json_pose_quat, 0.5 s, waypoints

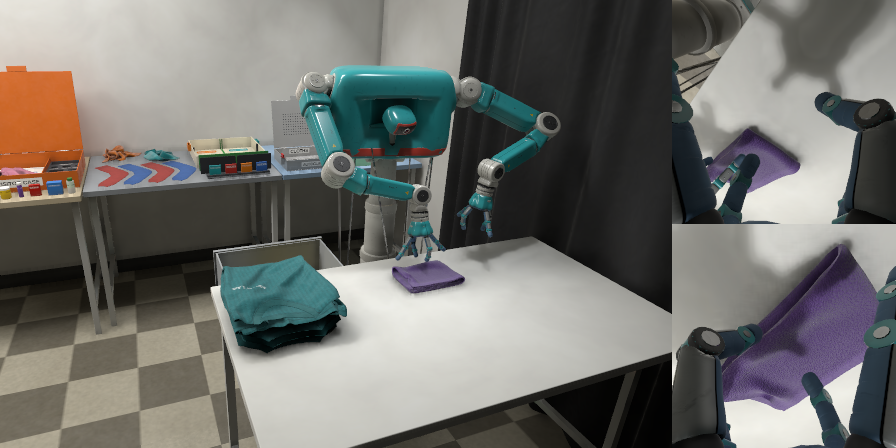R 308 73 863, 21 7 -97, 94 25 22, 51, tips 0 -33 123, 93 0 111, 0 32 123, -92 0 112. L 228 288 930, 4 -18 -98, -21 96 -18, 69, tips 0 42 123, 96 0 108, 0 -41 123, -92 0 112. Base. Camera 1773 -472 1615, -91 15 -39, 15 99 3
{"right": {"position": [0.308, 0.073, 0.863], "rotation": [0.065, 0.605, 0.788, 0.092], "gripper": 0.051, "thumb": [0.000, -0.033, 0.123], "index": [0.093, 0.000, 0.111], "middle": [0.000, 0.032, 0.123], "ring": [-0.092, 0.000, 0.112]}, "left": {"position": [0.228, 0.288, 0.930], "rotation": [0.010, -0.108, 0.990, -0.091], "gripper": 0.069, "thumb": [0.000, 0.042, 0.123], "index": [0.096, 0.000, 0.108], "middle": [0.000, -0.041, 0.123], "ring": [-0.092, 0.000, 0.112]}, "base": [0.000, 0.000, 0.000]}

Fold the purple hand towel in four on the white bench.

{"right": {"position": [0.307, 0.074, 0.822], "index": [0.094, 0.000, 0.110], "ring": [-0.096, 0.000, 0.108]}, "left": {"gripper": 0.070, "thumb": [0.000, 0.041, 0.123], "index": [0.096, 0.000, 0.109], "ring": [-0.096, 0.000, 0.108]}}
